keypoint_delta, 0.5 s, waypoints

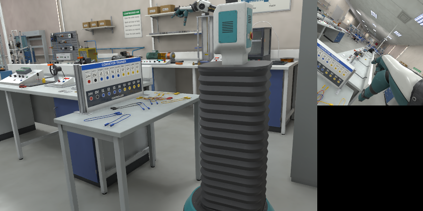R 158 -122 2122, -49 84 21, -76 -54 36, 72, tips 15 -12 123, 16 105 124, 6 43 74, -10 40 66, -21 39 60. Base. Camera 1256, -1 25 97, 100 6 0

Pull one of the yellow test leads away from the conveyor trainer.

R490587571495500500501491520t500500500i500500500m500500500r500500500l500500500
